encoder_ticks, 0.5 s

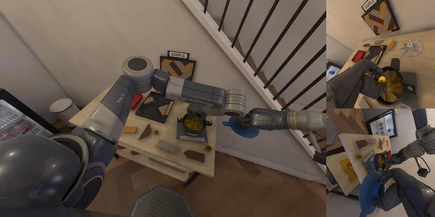R joints 70 76 -73 97 110 -71 -92, 497 -224 157, 56 13 -82, -22 98 0, 45, tips 15 15 124, 23 75 125, 6 75 126, -10 43 56, -22 42 51. L joints -4 100 -100 80 74 -107 131, 484 -12 121, 1 0 -100, -63 -77 0, 22, tips 16 -28 124, 24 -64 125, 6 -64 125, -10 -43 56, -22 -42 51. Torso joints 495. Base. Head 20 47. Camera 108 25 556, 64 24 -73, 34 -94 0
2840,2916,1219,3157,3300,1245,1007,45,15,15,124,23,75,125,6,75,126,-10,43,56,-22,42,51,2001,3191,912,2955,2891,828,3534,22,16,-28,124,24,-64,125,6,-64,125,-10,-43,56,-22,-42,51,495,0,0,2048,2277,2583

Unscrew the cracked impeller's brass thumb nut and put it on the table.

2841,2915,1218,3157,3299,1246,1006,30,17,38,119,23,64,123,7,64,123,-10,43,56,-21,41,51,1977,3204,887,2913,2937,817,3580,7,16,-43,121,23,-59,124,6,-57,122,-11,-42,56,-22,-42,51,495,0,0,2048,2276,2583
